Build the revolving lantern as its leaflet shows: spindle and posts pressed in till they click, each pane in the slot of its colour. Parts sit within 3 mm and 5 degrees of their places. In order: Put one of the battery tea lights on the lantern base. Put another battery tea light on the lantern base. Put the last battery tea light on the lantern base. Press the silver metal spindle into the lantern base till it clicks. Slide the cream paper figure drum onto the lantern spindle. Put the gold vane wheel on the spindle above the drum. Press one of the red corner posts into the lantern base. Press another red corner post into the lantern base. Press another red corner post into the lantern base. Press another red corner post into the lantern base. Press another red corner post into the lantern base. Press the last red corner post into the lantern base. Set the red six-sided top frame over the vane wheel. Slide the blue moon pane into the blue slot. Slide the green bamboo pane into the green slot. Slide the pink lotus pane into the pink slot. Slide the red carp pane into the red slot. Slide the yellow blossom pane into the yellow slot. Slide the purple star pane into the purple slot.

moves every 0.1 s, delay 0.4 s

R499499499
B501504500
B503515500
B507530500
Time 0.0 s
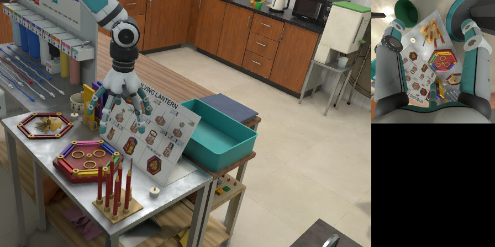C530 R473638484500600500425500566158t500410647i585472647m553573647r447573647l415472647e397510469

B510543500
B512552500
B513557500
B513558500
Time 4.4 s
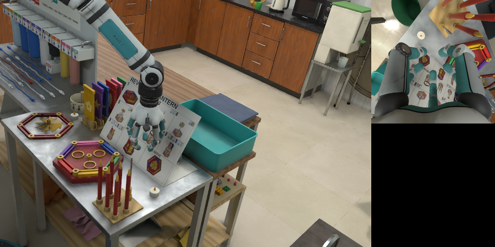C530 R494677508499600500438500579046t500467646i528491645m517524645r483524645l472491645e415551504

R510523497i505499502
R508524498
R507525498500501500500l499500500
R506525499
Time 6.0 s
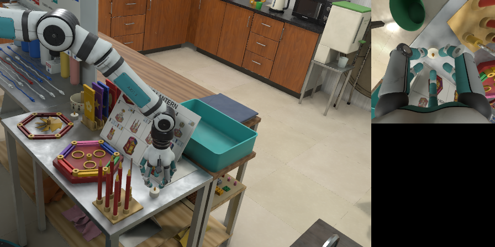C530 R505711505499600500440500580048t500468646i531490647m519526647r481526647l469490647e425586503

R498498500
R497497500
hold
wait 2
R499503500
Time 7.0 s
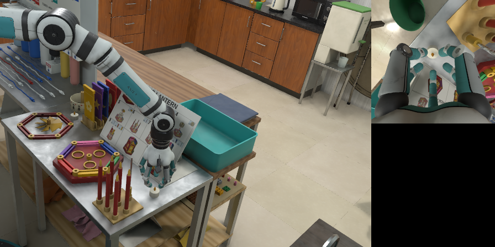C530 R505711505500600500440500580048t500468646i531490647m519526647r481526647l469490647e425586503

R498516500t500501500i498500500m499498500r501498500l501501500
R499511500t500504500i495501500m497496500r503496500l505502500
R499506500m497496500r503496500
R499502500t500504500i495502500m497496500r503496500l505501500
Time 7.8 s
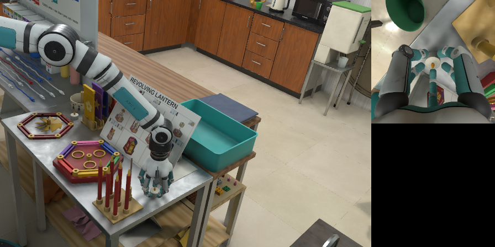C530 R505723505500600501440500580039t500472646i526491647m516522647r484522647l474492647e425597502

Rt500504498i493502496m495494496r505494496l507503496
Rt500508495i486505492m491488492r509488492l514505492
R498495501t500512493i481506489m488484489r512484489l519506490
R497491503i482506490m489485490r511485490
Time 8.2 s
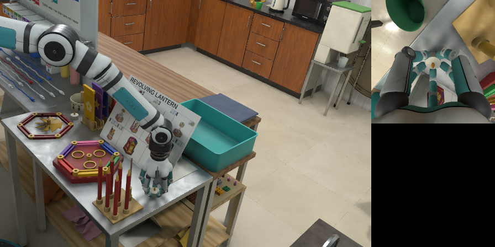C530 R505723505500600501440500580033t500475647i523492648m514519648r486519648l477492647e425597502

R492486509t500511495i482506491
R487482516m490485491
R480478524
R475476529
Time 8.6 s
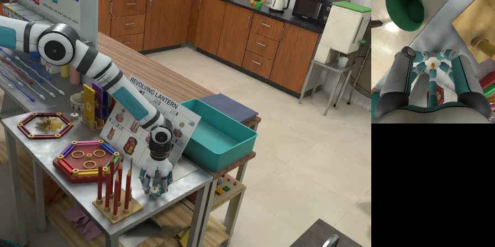C530 R505722506500600501440500580030t500476645i522493646m513518646r486518646l478492646e425595503

R469476532
R464477531
R459480526500501500500
R455484521
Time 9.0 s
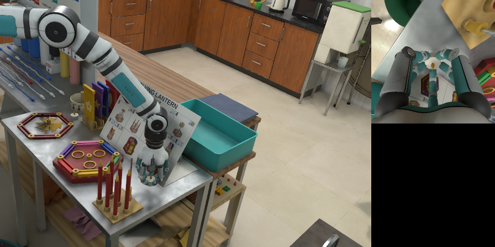C530 R499715514501600501440500580030t500476646i522493646m513518646r486518646l478492646e424585506

R450489513501502501500
R448494507501503501500
R448500501
R450505498500501500500
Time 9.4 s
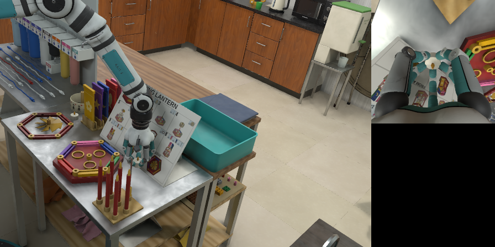C530 R482705527501600500441501581030t500476646i522493646m513518646r486518646l478492646e419563515

R454508497500501500500
R460509497500501501500
R466509497
R473508498
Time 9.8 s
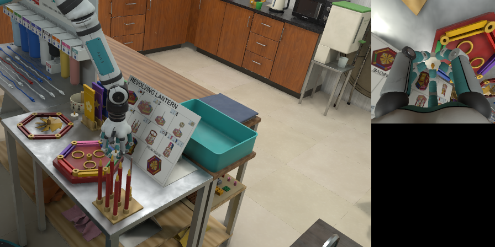C530 R463705530501600501443500582030t500476646i522493646m513518646r486518646l478492646e414554518

R480508498r512486491l517507491
R487508498
R493506499500501500500
R497505499
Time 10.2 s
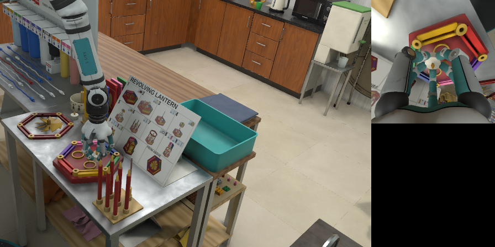C530 R445709529501600501444500583030t500476646i522493646m513518646r486518646l478492646e412550520

R499503499
hold
R500499500
hold
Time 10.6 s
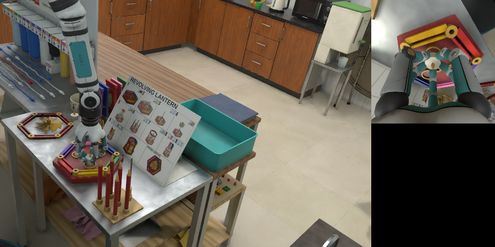C530 R442712529501600501445500583030t500476646i522493646m513518646r487518646l478493646e413552521

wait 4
R500500499
hold
hold
hold
R499500498
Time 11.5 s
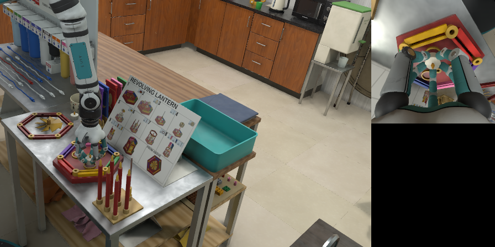C530 R442713529501600501445500583030t500476646i522493646m513518646r487518646l478493646e413553521

R499502496
R499505496
R499507498
R499506500
R499504500
R499504499
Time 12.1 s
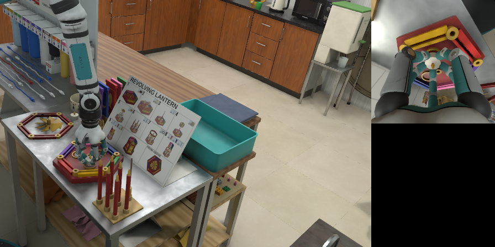C530 R442714528501600501445500583030t500476646i522493646m513518646r487518646l478493646e414553520

hold
hold
hold
Rt500506497i491502496m495492496r506492496l509503496
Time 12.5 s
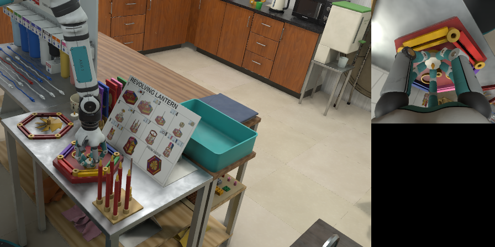C530 R442716528500600501445500583030t500477646i522493646m513518646r487519646l478493646e415556520

Rt500501500i499500500m500499500r500499500l501500500
Rt500499500i501500500m500501500r500501500l499500500
hold
R499499499t500499499i501500499m500500499r500500499l500500499
Rm501500499r500500499l499499499
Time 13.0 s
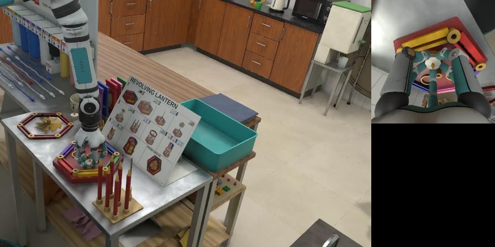C530 R442717528501600501445500583031t500476646i522493646m514519646r486519646l478493646e415556520

Rt500496500i504498500m503503500r498503500l496498500
Ri503499500m503503500r497503500
Rt500498500m501502500l498499500
Rt500499500i502499500m501502500r498502500l499500500
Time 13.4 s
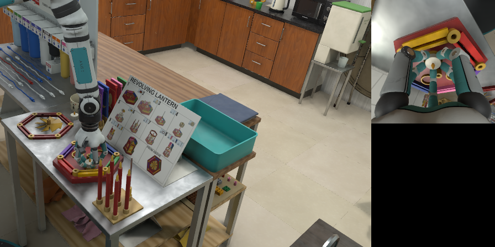C530 R442717528501600501445500583034t500475646i524493646m514520646r485521647l476492646e415556520

Ri502499500l499500500
Rt500499501
Rt500499501
hold
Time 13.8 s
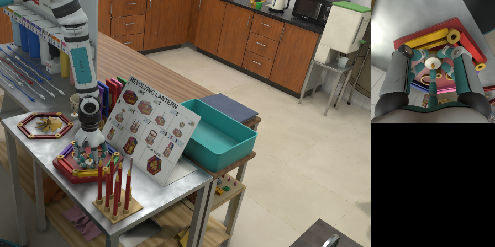C530 R442717528501600501445500583041t500471646i527491646m517523646r483523646l473491646e415556520

R499496500t500499500
R499492500
R498485501t500503500i498501500m498498500r502498500l502501500
R496478503t500505500i496501500m497496500r503496500l504501500
R490474510
R482476520500499499500t500505500i496501500m497496500r503496500l504501500
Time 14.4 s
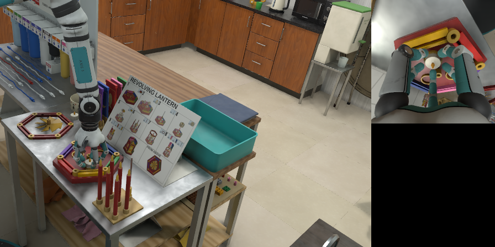C530 R442715528501600501445500583044t500470646i528491646m517524646r482524646l472491646e414555520

R475480531t500501500i500501500m500499500r501499500l500500501
R469485539499498499500t500504499i495502498m497495498r504495498l505502498
R466490543499497500500t500501500i499500500m499499500r501499500l501500500
R466494545499497499500i499500499m499499499r501498499l502501499
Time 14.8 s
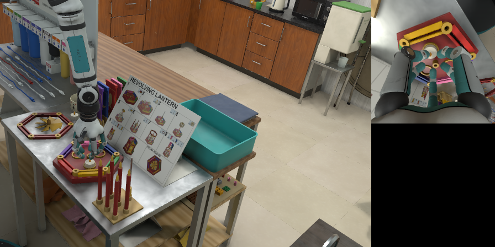C530 R438706533501600501444500583034t500475646i525492646m515520646r485521647l476492646e408546523

R467497546499497499500t500505498i493502497m496494497r504494497l507502497
R468499547499496499500t500500501i499500501m501501501r500501501l500500501
R469502547499495499500t500502499i498501500m498498499r502498499l502501499
R469503546500496500500t500497501i503499502m502503502r498503502l497499502
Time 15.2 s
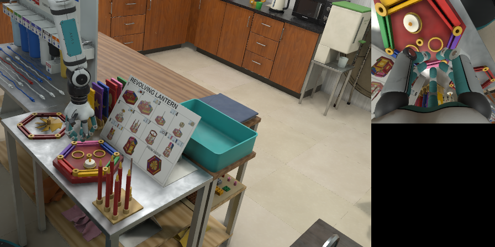C530 R426701551503600499441503581029t500477646i523493646m513518646r487518646l478493646e399541537

R469503546500496500500
R469503546500496499500
R471504547499496499500
R474504549499496500500
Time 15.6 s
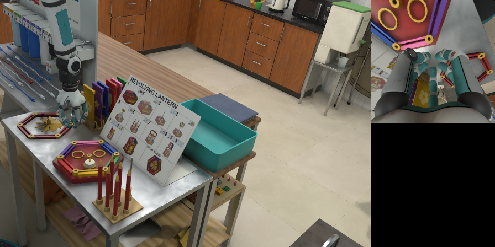C530 R415701570505600497437505577024t500479646i520493645m512516645r489516645l480494645e391541548

R479505549500497500500
R486506549500498500500
R495508545500499500500
R504509538
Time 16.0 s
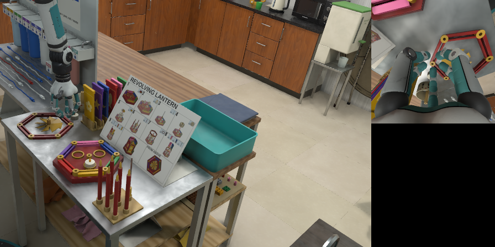C530 R402704593506600495432508573029t500477646i522493646m513518646r487518647l478493646e377546564

R510508530500500500500t500496500i504499500m503504500r497504500l496499500
R512507522500501500500t500493500i507498500m505506500r495506500l493498500
R510505514t500491500i508497500m505507500r494507500l492497500
R507503507t500494500l494498500
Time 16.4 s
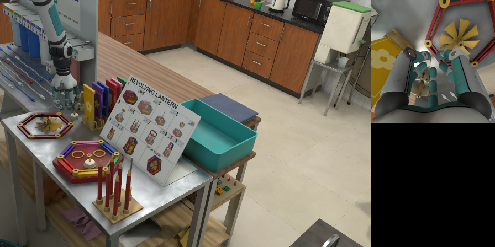C530 R399707613507600495431508572029t500477646i522493646m513518646r487518647l478493646e373555572

R504501503m502503500r498503500
R502500501
hold
hold
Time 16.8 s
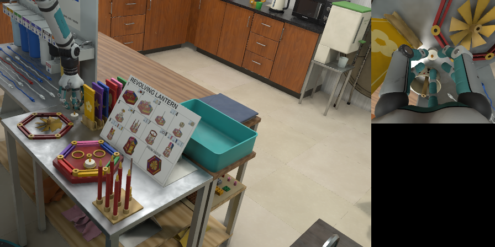C530 R404710620506600494432509573046t500468646i529490646m518525646r482525646l471490646e374562574

hold
R500499499500501500500
R500500499
R500504499
R501508499
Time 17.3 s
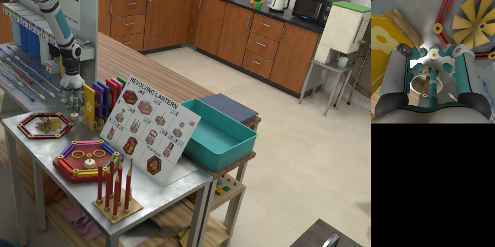C530 R404710621506600494432509573048t500467646i531490646m519526646r481526646l469490646e375562574

R501515499501501499500
R500521499
R499522499
R500518499500500500500t500501500i499501500m499499500r501499500l501500500
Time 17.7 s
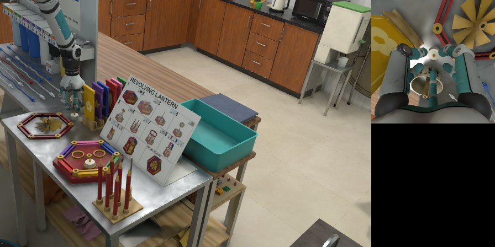C530 R404712621506600494432509573048t500467646i531490646m519526646r481526646l469490646e375564575

R500512498t500505500i496502500m497496500r503496500l504501500
R500506499
R500502499t500505500i496501500m497496500r503496500l504502500
Rt500505500i496501500m497496500r503496500l504502500
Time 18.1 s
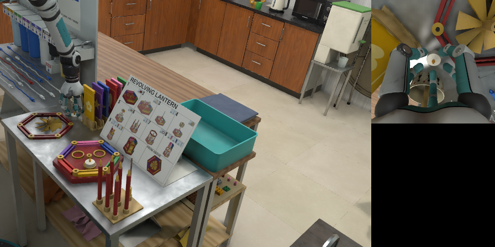C530 R404720621507600494433509574048t500467646i531490646m519526646r481526646l469490646e376570576

Rt500505500i496501500m497496500r503496500l504502500
Rt500505500i496501500m497496500r503496500l505501500
Rt500499500i496501500m500500499r501500500l505501500
Rt500499500i495501500m500500499l501500500
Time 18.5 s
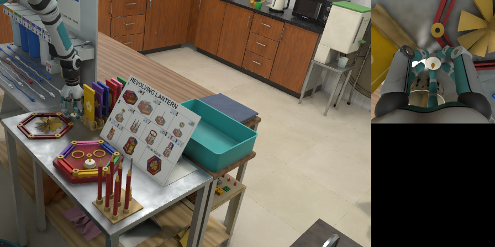C530 R404723621507600494433509574038t500473646i526491646m516522646r484522647l474491646e376573577

Rt500506497i494502497m495493497r505493496l506502497
Rt500512495i488504493m491488494r509487493l513504493
R500500498t500515493i483506489m488484490r512483489l519506489
Ri483506490r512484490l518506490
R501499498i484505491
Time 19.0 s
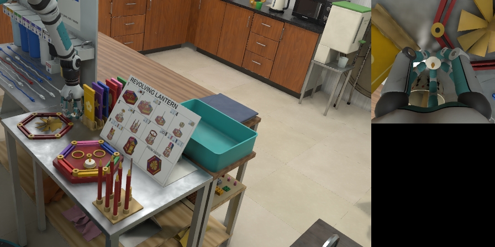C530 R404723621507600494433509574034t500475647i523492647m515520646r486520647l477493647e376573577

hold
hold
hold
R499495498
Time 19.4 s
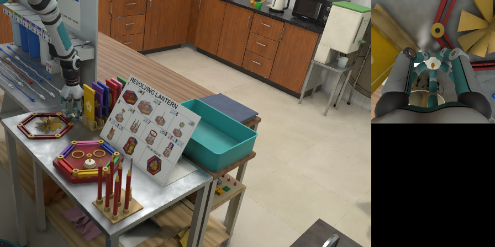C530 R404723621507600494433509574030t500477646i522493646m513519646r486519646l478493646e376573577

R498489497
R495482490500499500500
R491477481500497500500
R490475470500497500500
R493477461500497500500
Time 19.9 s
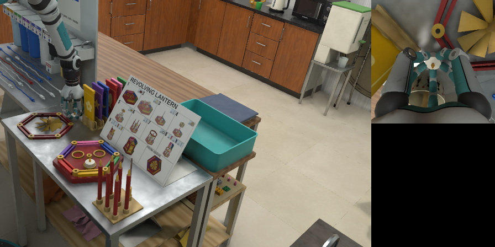C530 R404722621507600494433509574030t500477646i522493646m513519646r486519646l478493646e376571577

R503481454
R513486452499499500500
R523490452
R530493453500500500500i485504492m489484490l517506491
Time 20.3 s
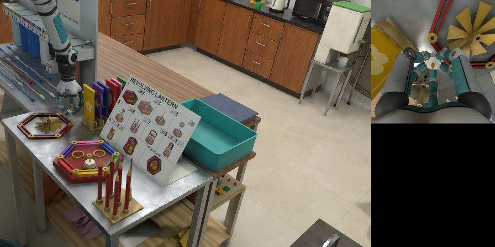C530 R401713612508600495431509571030t500477646i522493646m513519646r486519646l478493646e375558572

R534495454500501500500
R537496456
R539497459
R540498460
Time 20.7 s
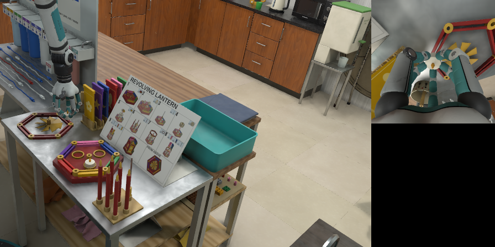C530 R406707592508600494429509570030t500477646i522493646m513519646r486519646l478493646e382549563

R540501461
R540504462
R538506465
R534506469
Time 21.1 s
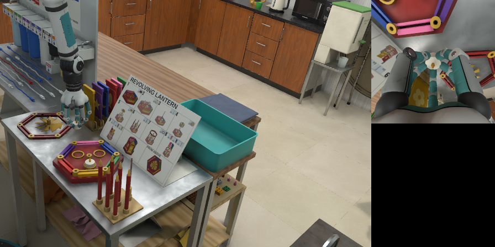C530 R422706573507600495430509571030t500477646i522493646m513518646r487519646l478493646e394548551

R528506473500499499500
R523505478
R517505484
R512505489
